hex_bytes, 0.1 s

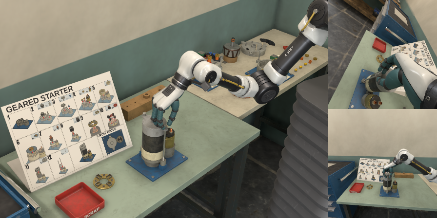R 50 900 1258, 0 100 -1, -84 0 -54, 16, tips 15 31 124, 24 62 125, 6 62 125, -10 40 65, -21 39 58. Base. Camera 1107, 3 56 83, 100 -5 0

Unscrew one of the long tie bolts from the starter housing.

8008008008007F6A68D75800800800800800800800800800800800800800800800800800800
